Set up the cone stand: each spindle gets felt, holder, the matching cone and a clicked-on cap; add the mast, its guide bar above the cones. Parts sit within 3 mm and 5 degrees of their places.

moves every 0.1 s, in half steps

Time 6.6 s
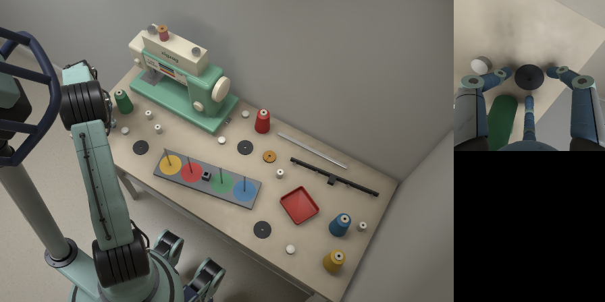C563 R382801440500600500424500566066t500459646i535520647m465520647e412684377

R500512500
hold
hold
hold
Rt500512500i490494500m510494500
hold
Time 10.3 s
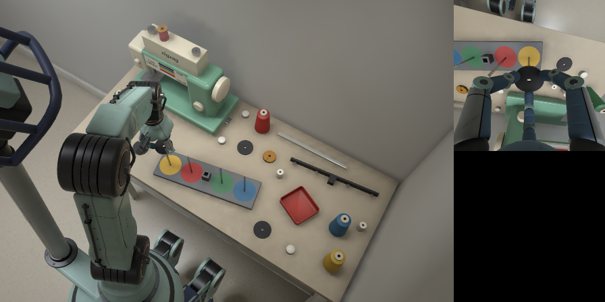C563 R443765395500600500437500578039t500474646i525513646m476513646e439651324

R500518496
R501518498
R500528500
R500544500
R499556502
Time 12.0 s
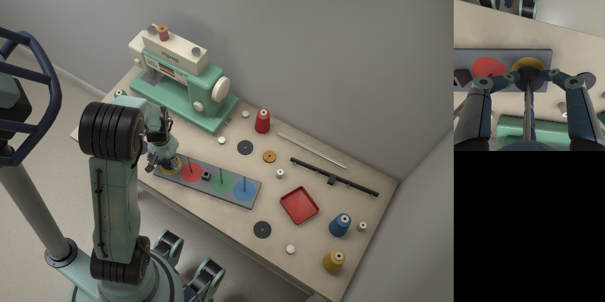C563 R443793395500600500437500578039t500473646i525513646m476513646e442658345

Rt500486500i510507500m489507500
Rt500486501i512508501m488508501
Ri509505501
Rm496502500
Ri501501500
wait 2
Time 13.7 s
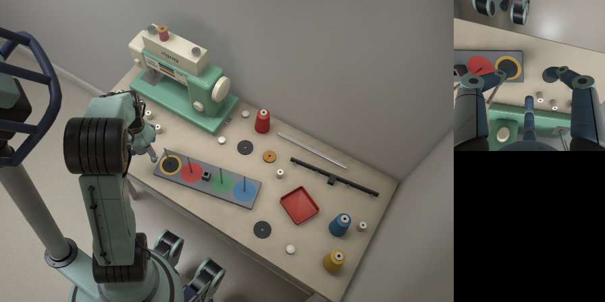C563 R425779398500600500437501578066t500459646i535520647m464520646e438653335

R438564550
R452564558
R465564561502502501500
R482554553
R493542536502500501500
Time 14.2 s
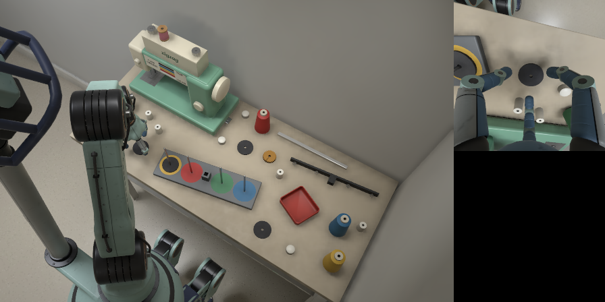C563 R415795412500600499438501578066t500459646i535520647m464520646e431664358

R501522518
hold
hold
hold
R499510497
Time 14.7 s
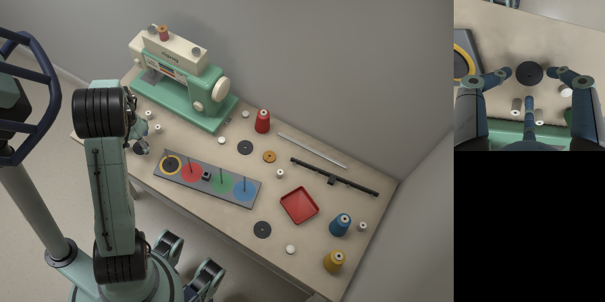C563 R415797414500600500438500578066t500459646i535520647m464520646e431666361

R500518496
R499518497
R498516499
R500512500
R500504500
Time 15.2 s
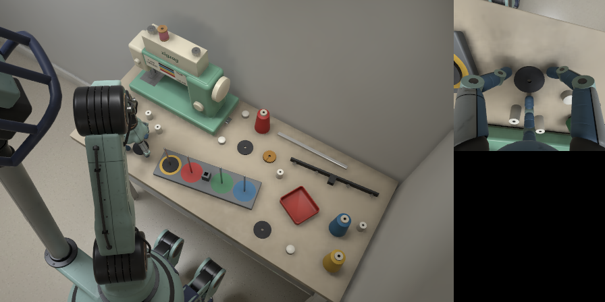C563 R415801413500600500438500578066t500459646i535520647m464520646e431668363

hold
hold
Rt500506500i495497500m505497500
Rt500512500i490494500m510494500
Rt500512500i490494500m510494500
Rt500512500i490494500m510494500
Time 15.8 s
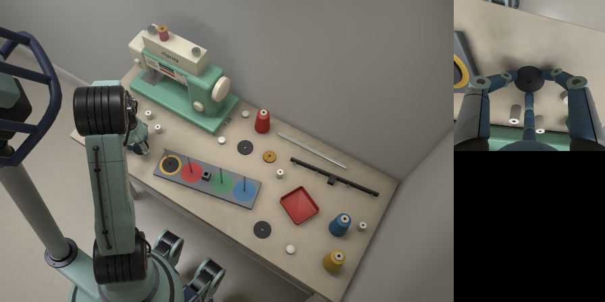C563 R415801413500600500438500578048t500469647i528516647m472516647e431668363

Rt500501499i498499499m502499499
Rt500504498i494496497m506497497
hold
Rt500506499i493496498m507496498
R500498500t500505499i493496498m507496498
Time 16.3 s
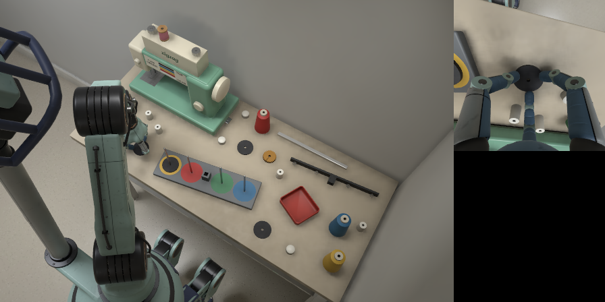C563 R415801413500600500438500578039t500473646i523514645m476514645e431668363

R502478501t500506499i492495498m508496498
R506452500t500507498i491494497m508495497
R519426501t500508497i490494496m510495496
R533410503t500509497i489493496m511494496
R548410499t500510496i488493495m512493495
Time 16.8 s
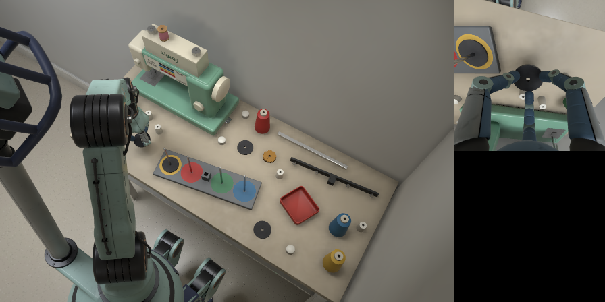C563 R420783414500600501437500578038t500473646i523514646m476513646e434661353

R561416493
R571424486
R577430478
R580440469
R580448460
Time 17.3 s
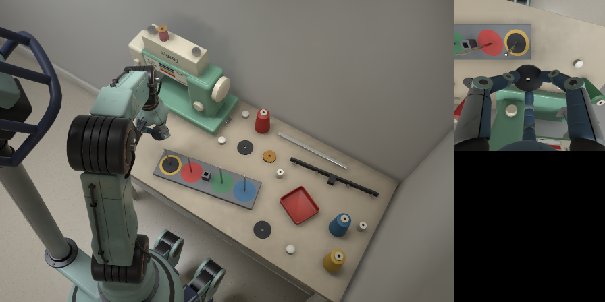C563 R441764408500600501437499578038t500473646i523514646m476513646e439654336

R582454450
R579466442498500499500
R574484433
R563504429
R540524445
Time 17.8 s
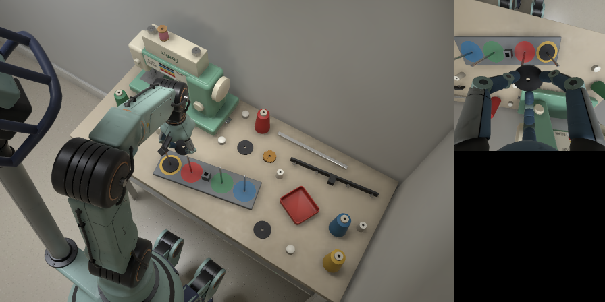C563 R460759391499600501437499578038t500473646i523514646m476513646e439650321

R518536467
R504526484
hold
hold
hold
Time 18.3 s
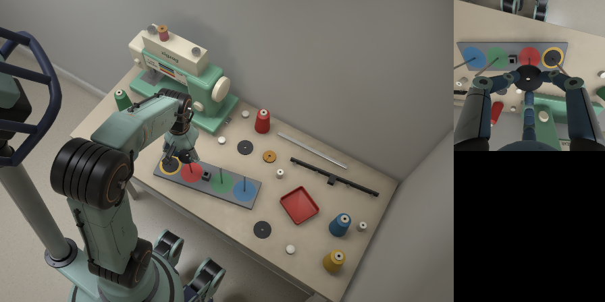C563 R461764388500600500437500578038t500473646i523514646m476513646e439650320

R500508504
R500516506
R498518506
R499518502
R500528500
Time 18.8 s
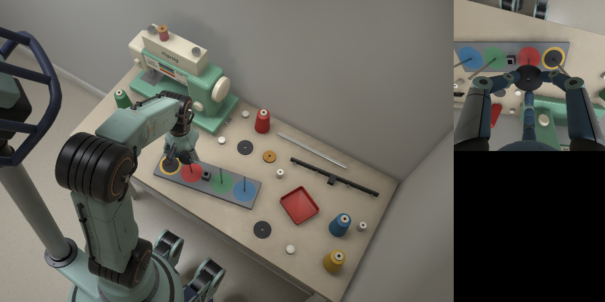C563 R461768389500600500437500578038t500473646i523514646m476513646e440650323

R500540500
R499554502
R500566500
R500568500
R500568500
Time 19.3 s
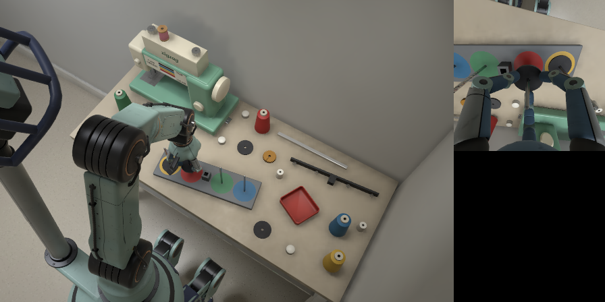C563 R461783389500600500437500578038t500473646i523514646m476513646e444654334

R499558502
R499546502
R500528500
hold
hold
hold
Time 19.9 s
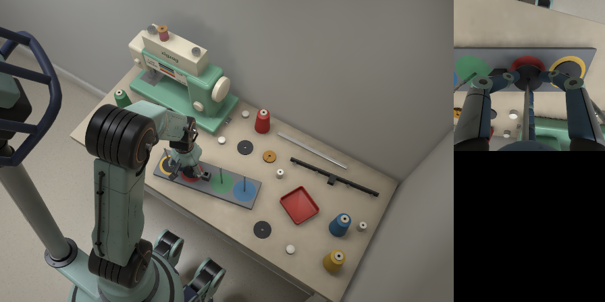C563 R461793389500600500438500578038t500473646i523514646m476513646e446657342

Rt500508497i491493496m510495496
Rt500499499i499498499m501500499
Rt500490500i509504500m492506500
Rt500487501i513506501m488508501
Rt500488501i512507501
Rt500494501
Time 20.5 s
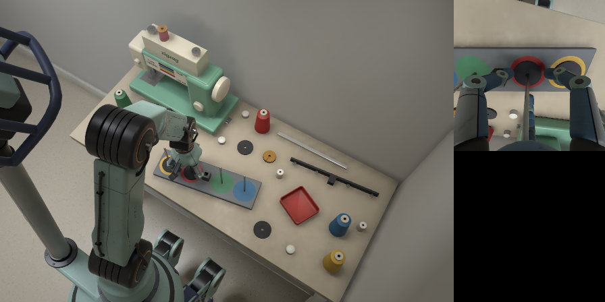C563 R461793389500600500438500578061t500461647i533519647m467519646e446657342

Rt500498500
Ri501500500
hold
hold
R500486500
R500464500
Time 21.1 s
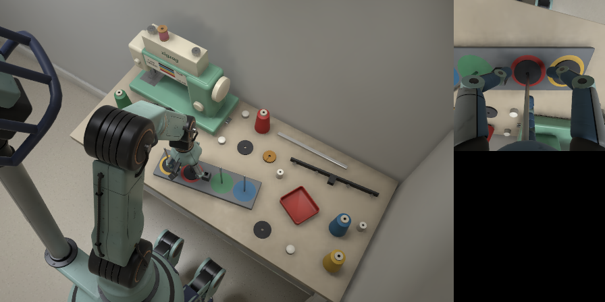C563 R461790389500600500438500578066t500459647i536520647m465521647e446657341

R500436500
R501414498
R510420517
R529448549500498500500
R550484571497496501500
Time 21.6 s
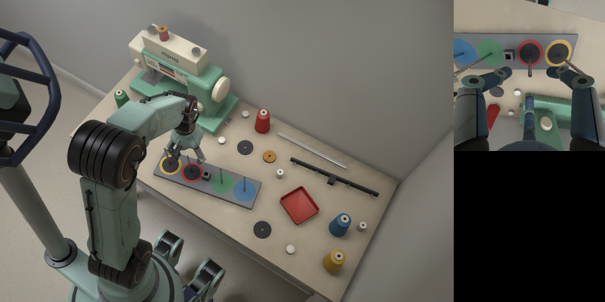C563 R465773396500600500437500577066t500459647i536520647m465521647e443653331

R567514572497496501500
R574534562500496500500
R580542553503494499500
R585546545503494499500
R587550537501494498500
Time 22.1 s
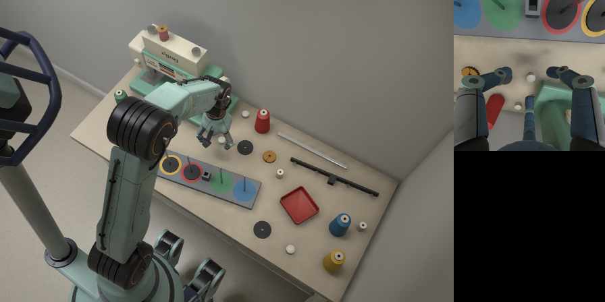C563 R484781410499600500433500574066t500459647i536520647m465521647e454663350

R586554528
R586556517501496498500
R576552506
R554544497
R531530494
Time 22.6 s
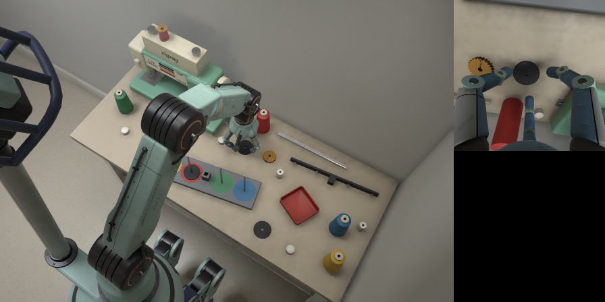C563 R505796413500600499431500572066t500459647i536520647m465521647e466675360

R512512497
hold
hold
hold
hold
R498510499
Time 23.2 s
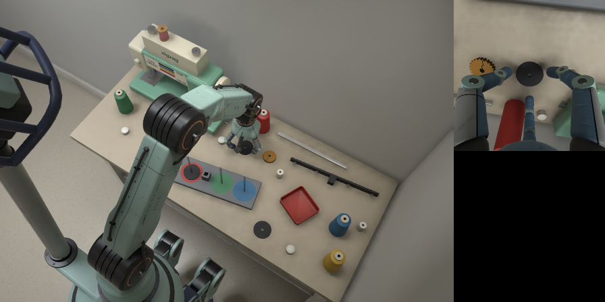C563 R506797413500600500431500573066t500459647i536520647m465521647e467676360

R499518497
R499520497
R500518500
hold
R500504500
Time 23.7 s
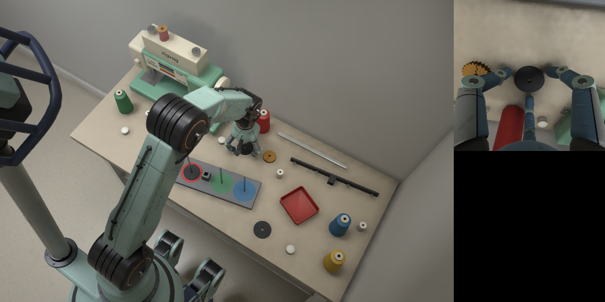C563 R506801412500600500431500573066t500459647i536520647m465521647e468678362

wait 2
Rt500506500i495497500m505497500
Rt500512500i489494500m510494500
Rt500512500m510494500
Rt500512500i489494500m510494500
Rt500502499i497498499m503498499
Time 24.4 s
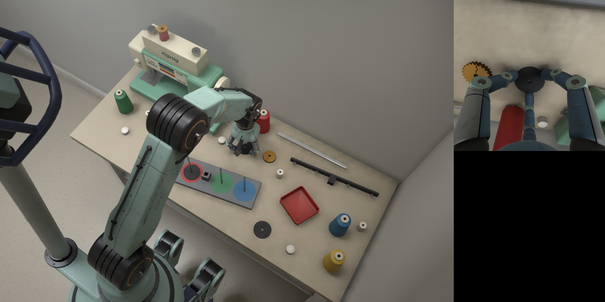C563 R506801412500600500431500573046t500470647i527516647m473516647e468678362

Rt500504498i493496497m506496497
hold
Rt500507498i492496497m508495497
R500498500t500506499i492496498m508496498
R498480499t500507498i491495497m509495497
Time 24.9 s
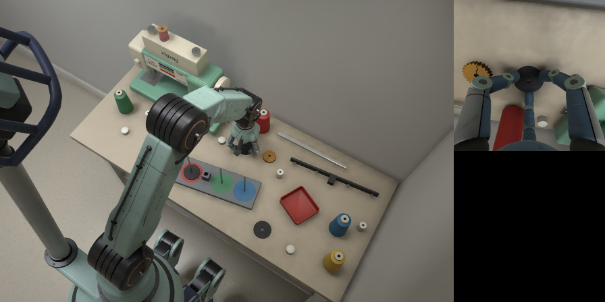C563 R506801412500600500431500573039t500473646i524513646m476514646e468678361

R497454497t500508498i490495497m510494497
R493430486t500509497i489494496m511494496
R486416472500502500500t500510496i487493495m512493495
R478414460500504500500i486493494m513492494
R471416451499506502500
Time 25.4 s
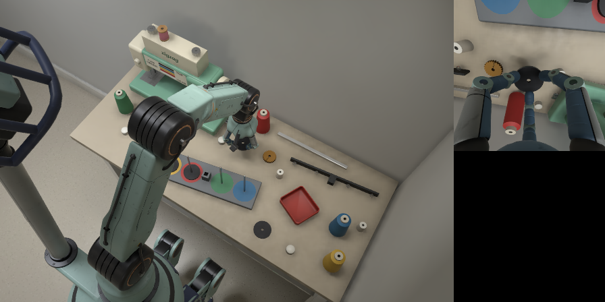C563 R503782407501600500432500573039t500473646i524513646m476514646e461667351

R468420443499506502500
R467428438500506500500
R464432435500506500500
R460440431497504501500
R458454426497504501500
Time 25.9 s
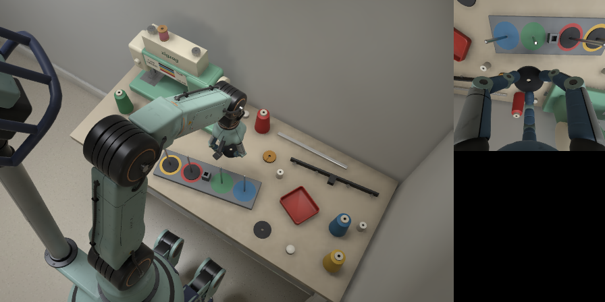C563 R494764392501600501436500577039t500473646i524513646m476514646e447654331

R459474426
R471504446499502502500
R484528471
R495526491
hold
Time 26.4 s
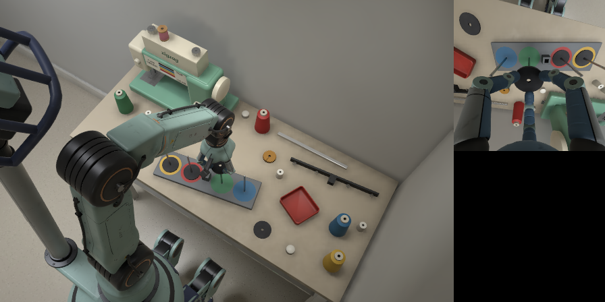C563 R486763378500600501437500578039t500473646i524513646m476514646e441650323

hold
hold
R502508501
R502516501
R499518502
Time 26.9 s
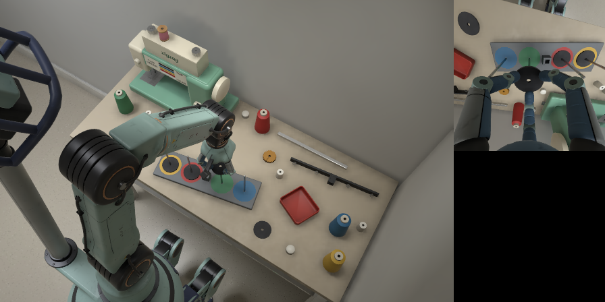C563 R487765378500600500437500578039t500473646i524513646m476514646e441651324

R497518501
R500530500
R500542500
R502554501
R500564500
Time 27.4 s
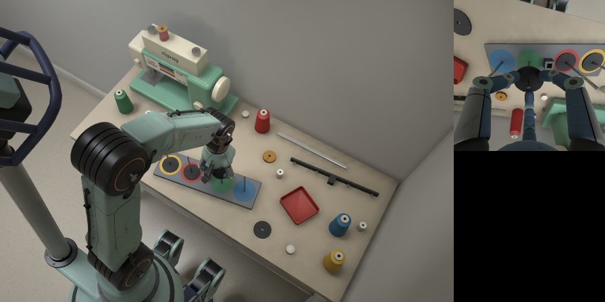C563 R487775378500600500437500578039t500473646i524513646m476514646e446653329

R500568500
R499566502
R499558502
R500548500
R500526500
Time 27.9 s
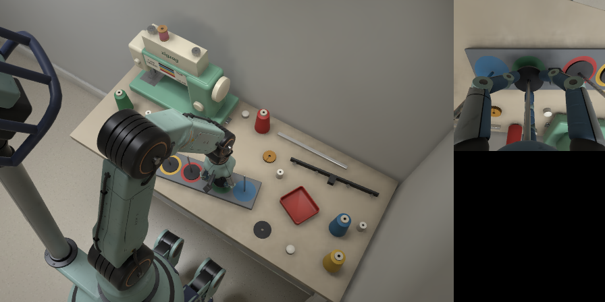C563 R486790378500600500437500578039t500473646i524513646m476514646e453658339

hold
R500500500
hold
Ri487493494m513493495
Rt500505498i492496497m507496497
Rt500494500i503503500m497502500
Rt500487500i510507500m489506500
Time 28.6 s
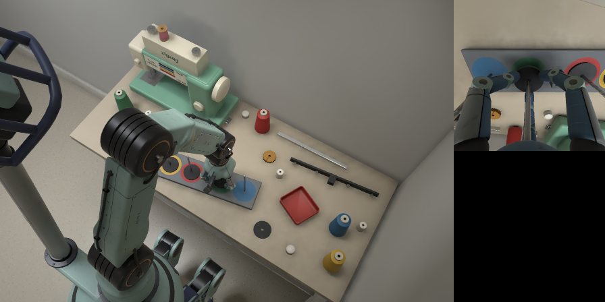C563 R486792378500600500438500578039t500472646i524513646m476514646e454658340

Rt500486501i512508501m488507501
hold
Rt500497500
Ri501501500m499501500
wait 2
R500496500
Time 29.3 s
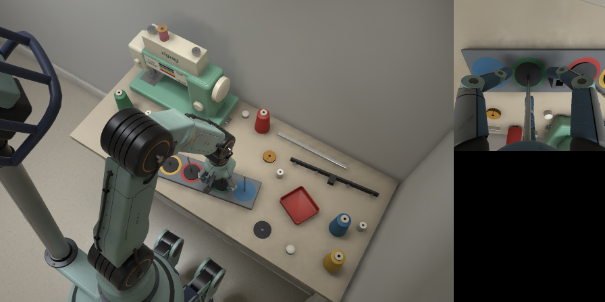C563 R486792378500600500438500578066t500459646i535521647m465521647e454658340

R500476500
R500450500
R500424500
R502406496
R501402483
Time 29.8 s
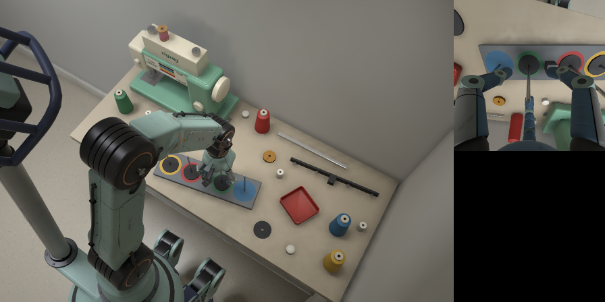C563 R487777378500600501437500578066t500459646i535521647m465521647e446653330

R501410468
R511446442
R525484419
R538520416
R546544422
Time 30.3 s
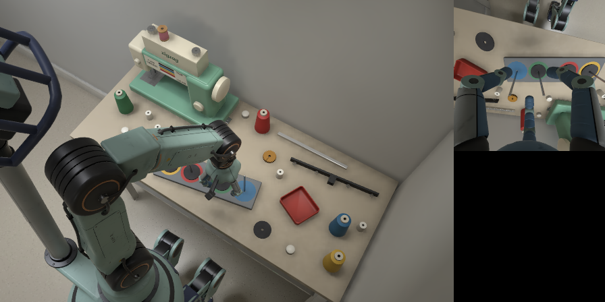C563 R491766362500600501437499578066t500459646i535521647m465521647e437649319

R551558430
R557566437
R560572445
R561572452498500499500
R563572459
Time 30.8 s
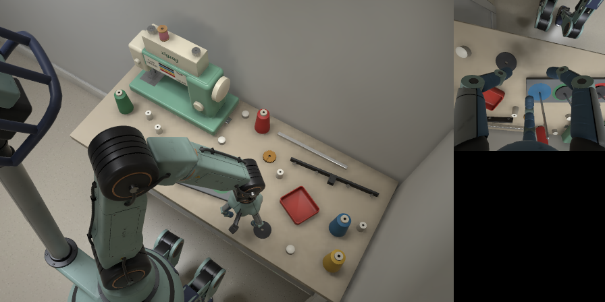C563 R507783345499600501438499578066t500459646i535521647m465521647e453654327

R564572466
R552562479
R536546491
R518524499
R506508500
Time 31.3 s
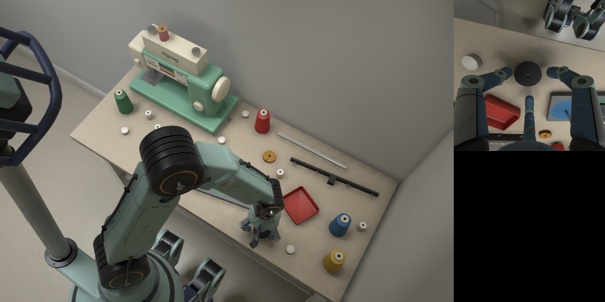C563 R518797340500600500438500578066t500459646i535521647m465521647e470662331

R500502500
hold
hold
hold
R501508498
R503516497
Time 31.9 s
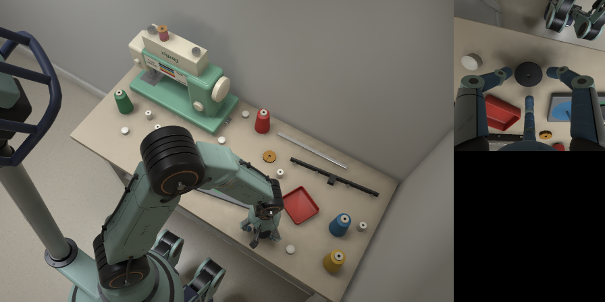C563 R518797340500600500438500578066t500459646i535521647m465521647e470662332

R503518497
R501516498
R498510499
hold
hold
Rt500505500i495496500m505497500
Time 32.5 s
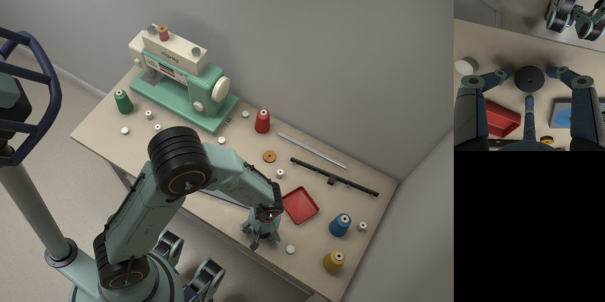C563 R519801340500600500438500578066t500459646i535521647m465521647e473664332

Rt500512500i489493500m510494500
Rt500512500i489493500m510494500
Rt500512500i489494499m510494500
Rt500502499i496498498m503498499
Rt500503498i493496497m506496497
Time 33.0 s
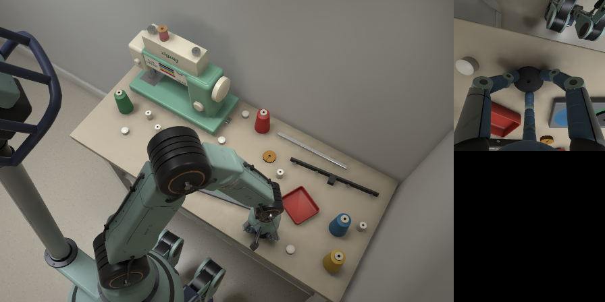C563 R519800340500600500438500578041t500473647i524514647m474515647e473664332

Rt500506498i490494497m510494497
Rt500507498i490495497m510495497
R500498500t500508498i489494496m511494496
R500482500t500509497i489494495
R499458502t500510497i488493495m512492495
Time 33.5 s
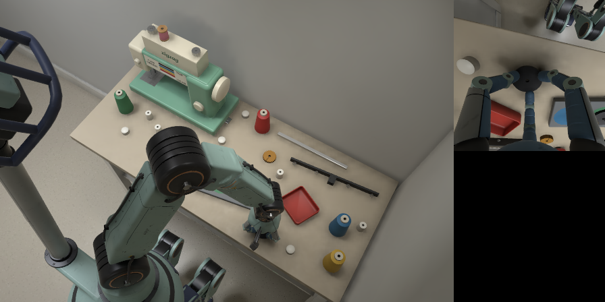C563 R519799340500600500438500578038t500472646i522513646m477514646e472663332

R495434511t500511496i486493494m513491494
R491418522
R483414534
R479418543
R478420552
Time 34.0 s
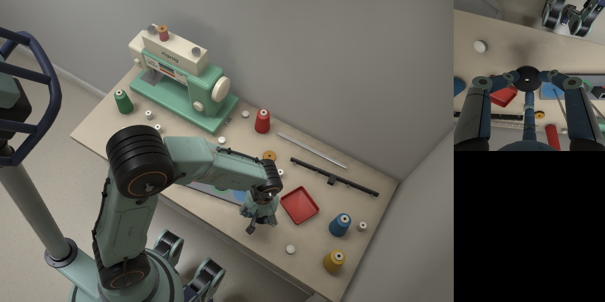C563 R516778347501600500438500578038t500472646i522513646m476514646e455655328

R477424555
R473430560
R470438566
R470454570
R470474572
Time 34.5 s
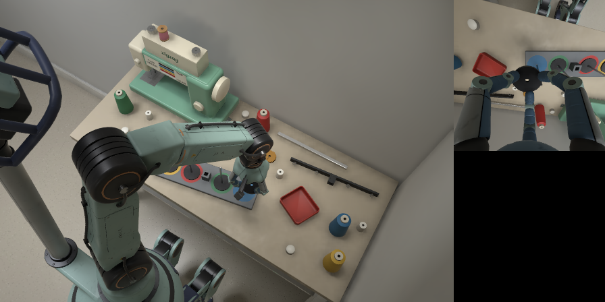C563 R509761362500600500437500578038t500472646i522513646m476514646e445652325

R478504552
R490528524
R497526507
hold
hold
